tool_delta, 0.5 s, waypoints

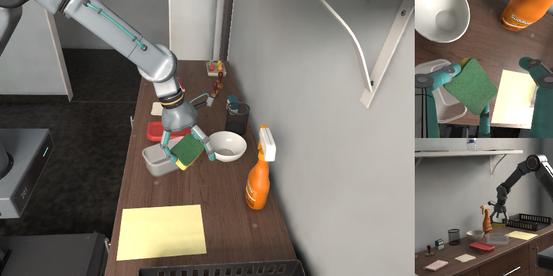R -11 527 622, 33 94 -5, -18 1 -98, 101, tips 0 -51 147, 62 36 147, -45 28 146. Camera 657, 4 61 79, 100 -6 0

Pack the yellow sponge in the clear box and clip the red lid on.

R434442486473487531485t500503500i501500499m503496500
